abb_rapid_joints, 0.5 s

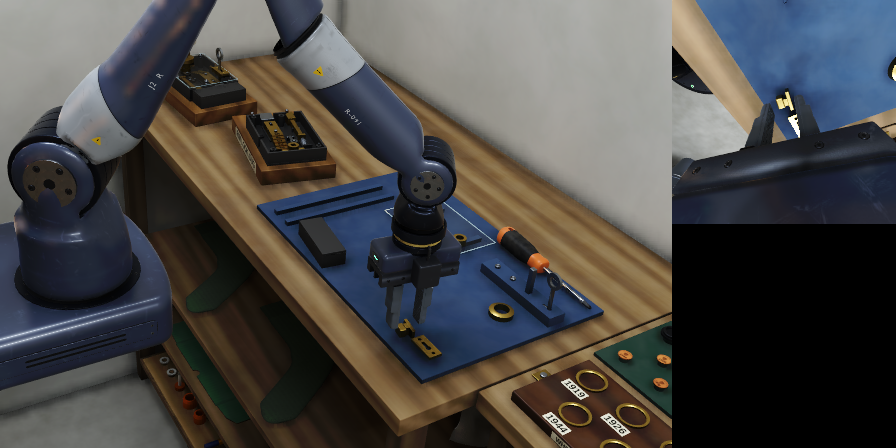R joints 34 43 91 0 46 -115, 433 -248 41, 0 0 -100, 99 -15 0, 30. Torso joints 526. Base. Camera -147 -972 755, 45 72 -53, 87 -50 7
MoveAbsJ [33.7,42.9,90.9,0.2,46.2,-115.2], vmax, fine, tool0;
g_MoveTo 29.7;
Set_torso [526.5];
Set_base [0.0,0.0,0.0];

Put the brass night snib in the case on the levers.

MoveAbsJ [33.6,44.0,91.0,0.2,45.0,-115.1], vmax, fine, tool0;
Set_base [-0.2,0.1,0.0];
